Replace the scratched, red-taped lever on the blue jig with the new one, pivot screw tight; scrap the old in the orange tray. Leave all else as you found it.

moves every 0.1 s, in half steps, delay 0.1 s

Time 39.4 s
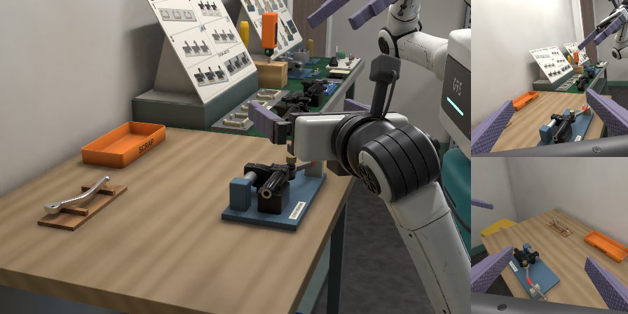C519 R541537541425550457456511589128e596558621 L519553454474507596597504526128e573614382

hold
B495500500
B482500500
B466500500
B458500500
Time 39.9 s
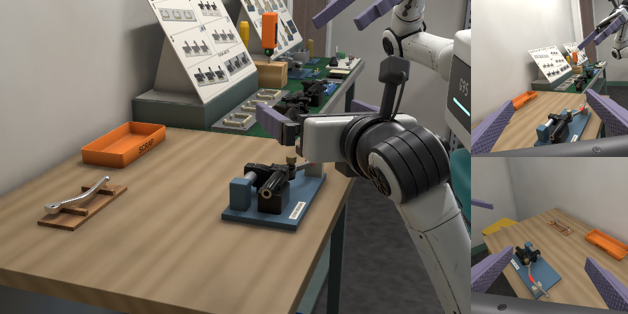C519 R546537540425550457456511589128e599558621 L524554453474507596597504525128e577614382

B460500501
B471500501
B487500500
hold
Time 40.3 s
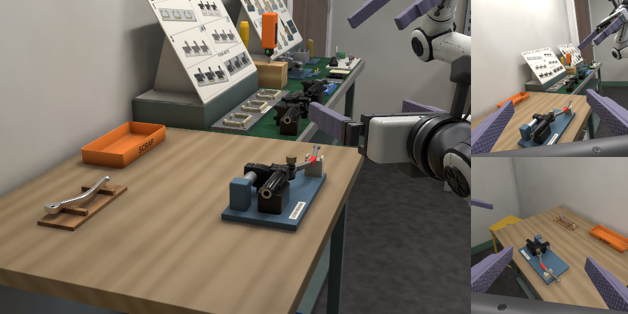C519 R562536539425550457456511589128e615558620 L540553452474507596597505526128e593614381

hold
hold
hold
hold
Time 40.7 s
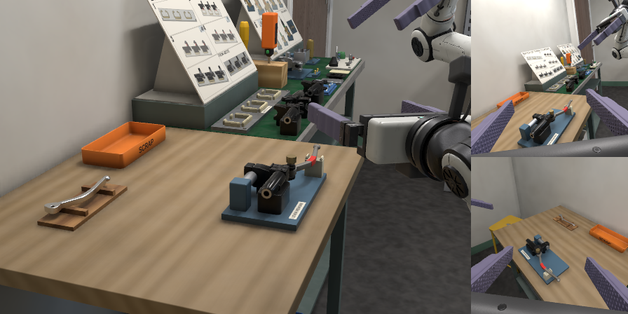C519 R561536539425550457456511589128e616558620 L539553452474507596597504526128e593614381

R476526490501498498460 L493504524487506502460
R453552478503496499460 L486510545476512504460
R439566474504496498460 L482516557469514504460
R438570471504496498500 L482516559465514507500
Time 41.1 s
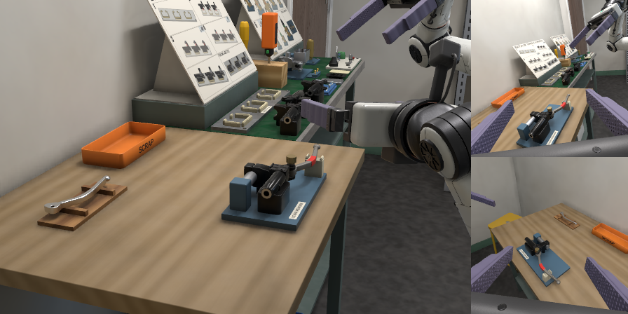C519 R554544536426551456455510588126e614561619 L537555458480518596598509519126e588609379

R437574468506494499460 L481514561465514507460
R442578469508492498460 L479514560465514507460
R446582469510488495460 L480514558465514507460e424438543
R451586470511486493472 L480514558465516507478
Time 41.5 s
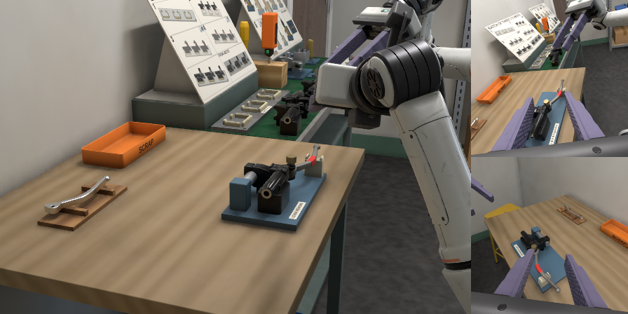C519 R541561529430555455450507586044e608569616 L533558472489542590599517504044e572594381

R453588469513484494500 L482516557465516507500
R458588469513484494500 L482516552465514507500
R466580472513486494500 L482518548465514507500
R473564479510488495500 L484520544466514505500e463434552
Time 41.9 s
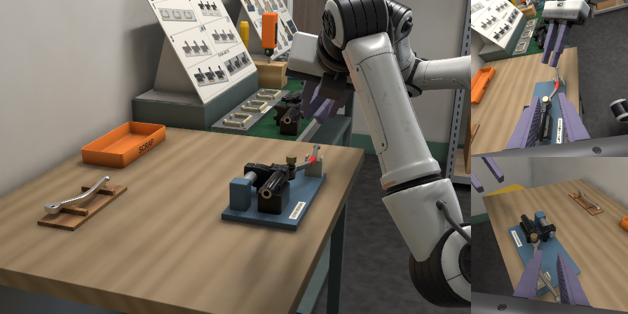C519 R531580522439564453440502580027e601578611 L529562484497565576597520487032e557580394

R484536488507492497500 L488520539468514506500e472424537
L489522533467516508500e479424534
R500500500 L490524527467516508500e483428539
Re500498500 L490526524467514508500e489428540
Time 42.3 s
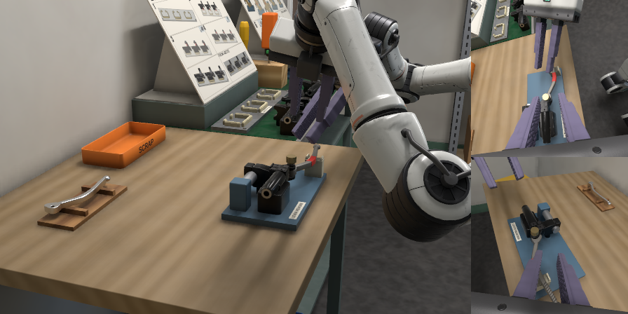C519 R528586520442567453436500577027e597581608 L526567492502582557593518470032e551564404

L489526521465514507500e493428545
L490526520466514505500e497428550
L493526519468516506500e502432550
L492526516467516508500e506440555
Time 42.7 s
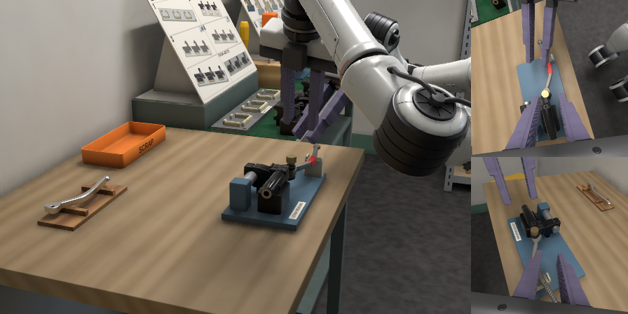C519 R528586520442567453436500577027e597581608 L524573497504594533588512455032e549548414

L490530517467514508500e507450568
L488532519468514506500e510460575
L490528517471512505500e513470571
L492522514478510505500e513478555
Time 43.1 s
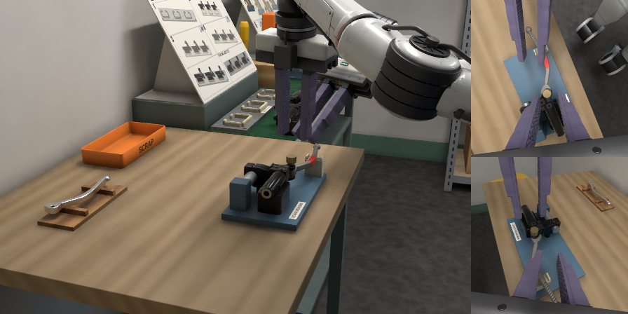C519 R528586520442567453436500577027e598581608 L522579501502600508582503443032e551537429

L495512509488506504500
hold
hold
L500500500
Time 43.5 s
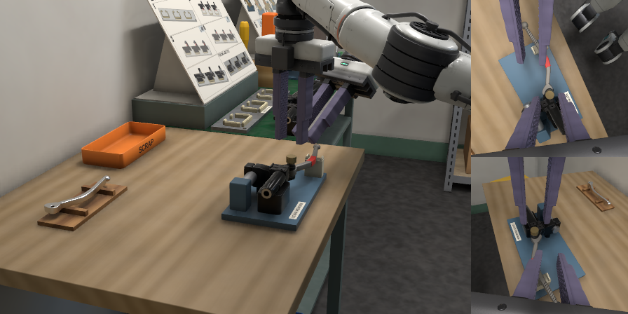C519 R528586520442567453436500577027e598581608 L521582502500600500580500440032e552534437

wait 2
L499502502
hold
L500500500
hold
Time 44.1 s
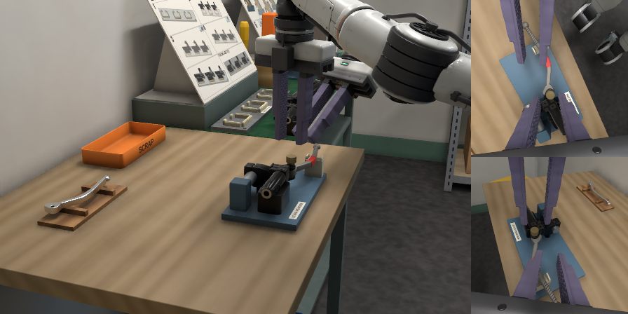C519 R528586520442567453436500577027e598581608 L521582502500600500580500440032e552534437

hold
L501524498
L503546499500498500500
L500548500
L500534500
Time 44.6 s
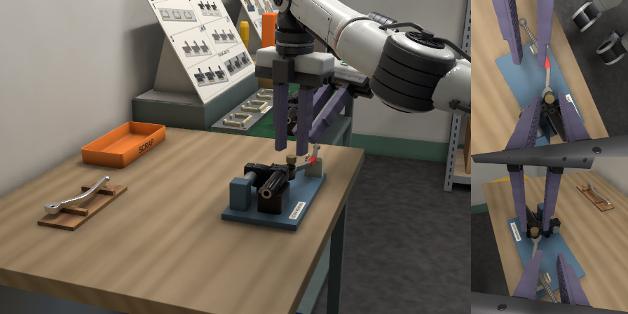C519 R528586520442567453436500577027e598581608 L521588502500600500580500441032e551537436

L502518501
hold
hold
L500500500500500500477
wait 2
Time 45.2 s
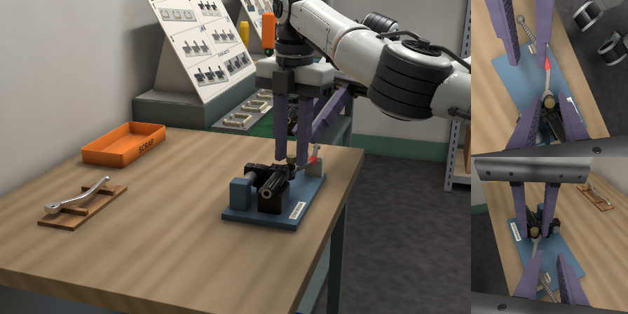C519 R528586520442567453436500577027e598581608 L521592502500600500580500441032e551539435

hold
hold
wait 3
L498500499500452500500
L498500499500406500500
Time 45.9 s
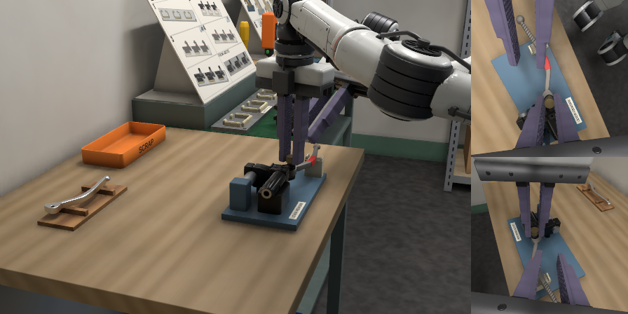C519 R528586520442567453436500577027e598581608 L521592502500600500580500441017e551539435

L500500500500392500500
L500500500500392500500
L500500500500390500500
L500500500500390500500
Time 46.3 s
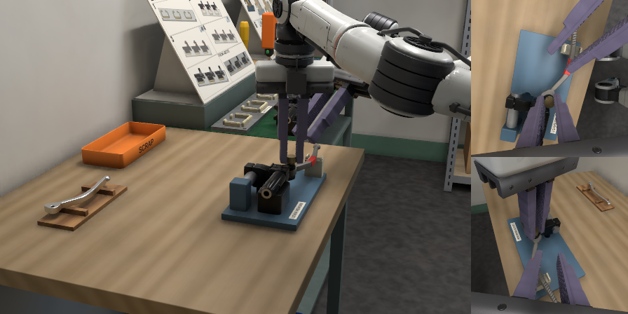C519 R528586520442567453436500577027e598581608 L521591502500600500599500513017e551538435

L500500500500392500500
L500500500500392500500
L500500500500390500500
L500500500500390500500
